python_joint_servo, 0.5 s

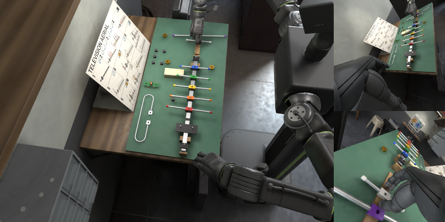R joints 103 73 -123 90 134 -64 -91, 446 -355 38, 0 0 -100, 0 100 0, 31, tips 12 17 104, 20 61 106, 5 61 105, -9 34 56, -18 33 50. L joints 46 116 -30 108 137 -74 -42, 344 418 302, 0 0 -100, -70 72 0, 81, tips 13 10 103, 18 -89 104, 3 -90 105, -11 -90 102, -24 -88 86. Torso joints 716. Base. Camera 419 700 1122, 10 -49 -87, -99 -16 -2
right.servo_j([1.793, 1.271, -2.147, 1.568, 2.342, -1.120, -1.593])
right.gripper.move(0.031)
right.move_thumb(0.012, 0.017, 0.104)
right.move_index(0.020, 0.061, 0.106)
right.move_middle(0.005, 0.061, 0.105)
right.move_ring(-0.009, 0.034, 0.056)
right.move_little(-0.018, 0.033, 0.050)
left.servo_j([0.811, 2.017, -0.518, 1.893, 2.397, -1.293, -0.730])
left.gripper.move(0.081)
left.move_thumb(0.013, 0.010, 0.103)
left.move_index(0.018, -0.089, 0.104)
left.move_middle(0.003, -0.090, 0.105)
left.move_ring(-0.011, -0.090, 0.102)
left.move_little(-0.024, -0.088, 0.086)
torso.move(0.716)
base.move(0.000, 0.000, 0.000)

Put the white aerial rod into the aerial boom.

right.servo_j([1.807, 1.278, -2.138, 1.574, 2.335, -1.138, -1.578])
right.gripper.move(0.017)
right.move_thumb(0.013, 0.022, 0.104)
right.move_index(0.020, 0.056, 0.106)
right.move_middle(0.005, 0.056, 0.105)
right.move_ring(-0.008, 0.034, 0.056)
right.move_little(-0.017, 0.033, 0.050)
